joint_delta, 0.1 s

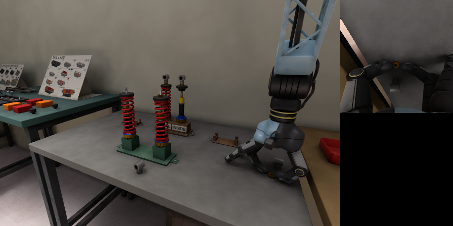R joints 44 56 18 95 -28 33 -74, 667 -361 8, 0 -1 -100, 43 90 0, 15, tips 0 -20 158, 30 124 157, 0 18 160, -30 124 157. Torso joints 509. Camera 141 -244 343, 89 35 -30, 37 -93 0

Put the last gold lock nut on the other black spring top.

R500500500500500500500493t500503500i500500500m500495500r500500500
